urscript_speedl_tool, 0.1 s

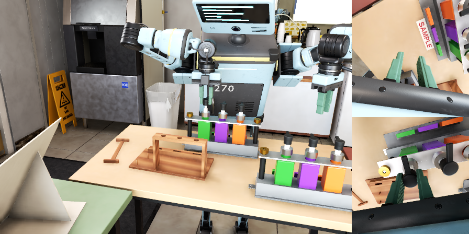R 122 364 1195, 0 100 0, 96 0 -27, 24. L 489 325 973, 0 100 0, -80 0 -61, 27. Base. Camera 576, 0 34 94, 100 0 0

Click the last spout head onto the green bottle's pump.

speedl(in_tool([0.000, 0.001, 0.037, 0.00, 0.00, 0.00]), a=5) # right
rq_move(255) # right
speedl(in_tool([0.000, 0.000, 0.000, 0.00, 0.00, 0.00]), a=5) # left
rq_move(193) # left
set_base([0.000, 0.000, 0.00])
